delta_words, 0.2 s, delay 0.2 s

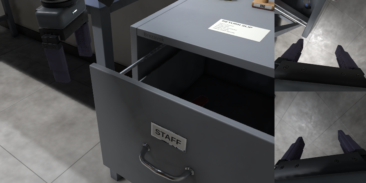R -247 276 145, 4 100 4, 30 2 -95, 94. L -134 291 505, 5 100 1, -30 2 -95, 90. Camera 640, -1 59 81, 100 2 0

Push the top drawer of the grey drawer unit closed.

R near 1 L right 22 down 10 near 57 tipaway 4 ccw 4 tipright 14 close 69
